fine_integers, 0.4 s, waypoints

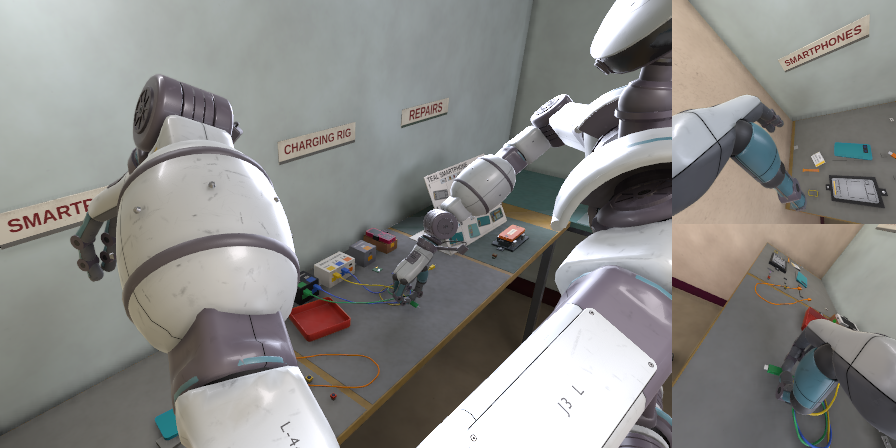R 451 -314 28, 1 1 -100, 52 85 2, 0, tips 25 47 133, 28 66 134, 9 55 78. L 620 414 488, -1 0 -100, -99 -17 1, 119, tips 22 14 152, 30 -130 154, 6 -130 154. Base. Camera 137 771 825, 41 -80 -44, -89 -46 0
45119,-31417,2801,8477,30210,239,0,2476,4745,13262,2782,6588,13433,870,5546,7842,62001,41371,48779,23959,-20225,-21,11900,2154,1366,15191,2991,-12959,15360,582,-13010,15449,0,0,0

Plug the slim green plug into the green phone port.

45297,-31326,3401,8504,30292,315,0,2513,5072,13122,2782,6390,13321,870,5546,7942,62102,41436,48835,23872,-20430,33,11900,2154,1365,15191,2991,-12959,15360,582,-13010,15449,6,5,2
